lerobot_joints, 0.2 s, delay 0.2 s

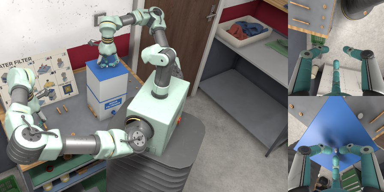R joints 122 52 -103 119 -104 112 -44, 402 -250 1135, 0 0 -100, -31 -95 0, 20, tips 0 -19 132, 15 9 133, -15 8 132. L joints 127 48 -113 105 -101 110 -149, 456 272 1154, 0 1 -100, -97 -25 0, 43, tips 0 30 146, 25 -15 146, -26 -14 146. Torso joints 405. Base. Camera -175 812 2065, 23 -69 -68, -91 -40 11
{"right_j1.pos": 121.8, "right_j2.pos": 52.4, "right_j3.pos": -103.3, "right_j4.pos": 118.9, "right_j5.pos": -103.9, "right_j6.pos": 111.8, "right_j7.pos": -43.8, "right_grip.pos": 14, "right_thumb_x.pos": 0.0, "right_thumb_y.pos": -18.6, "right_thumb_z.pos": 132.5, "right_index_x.pos": 15.3, "right_index_y.pos": 8.6, "right_index_z.pos": 132.6, "right_middle_x.pos": -15.2, "right_middle_y.pos": 8.3, "right_middle_z.pos": 132.3, "left_j1.pos": 127.5, "left_j2.pos": 48.4, "left_j3.pos": -113.1, "left_j4.pos": 105.0, "left_j5.pos": -101.0, "left_j6.pos": 109.6, "left_j7.pos": -149.2, "left_grip.pos": 30, "left_thumb_x.pos": 0.0, "left_thumb_y.pos": 29.7, "left_thumb_z.pos": 146.4, "left_index_x.pos": 25.5, "left_index_y.pos": -14.8, "left_index_z.pos": 146.2, "left_middle_x.pos": -25.9, "left_middle_y.pos": -14.3, "left_middle_z.pos": 146.5, "t1.pos": 404.7, "forward.pos": 0.0, "left.pos": 0.0, "turn_left.pos": 0.0}

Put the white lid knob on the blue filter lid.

{"right_j1.pos": 125.2, "right_j2.pos": 51.6, "right_j3.pos": -103.0, "right_j4.pos": 116.5, "right_j5.pos": -102.3, "right_j6.pos": 115.0, "right_j7.pos": -46.7, "right_grip.pos": 17, "right_thumb_x.pos": 0.0, "right_thumb_y.pos": -20.5, "right_thumb_z.pos": 132.4, "right_index_x.pos": 17.2, "right_index_y.pos": 9.7, "right_index_z.pos": 132.7, "right_middle_x.pos": -17.1, "right_middle_y.pos": 9.4, "right_middle_z.pos": 132.4, "left_j1.pos": 127.5, "left_j2.pos": 48.3, "left_j3.pos": -113.1, "left_j4.pos": 104.9, "left_j5.pos": -101.0, "left_j6.pos": 109.6, "left_j7.pos": -149.2, "left_grip.pos": 31, "left_thumb_x.pos": 0.0, "left_thumb_y.pos": 30.2, "left_thumb_z.pos": 146.7, "left_index_x.pos": 25.1, "left_index_y.pos": -15.0, "left_index_z.pos": 146.4, "left_middle_x.pos": -26.1, "left_middle_y.pos": -14.0, "left_middle_z.pos": 146.6, "t1.pos": 404.7, "forward.pos": 0.0, "left.pos": 0.0, "turn_left.pos": 0.0}
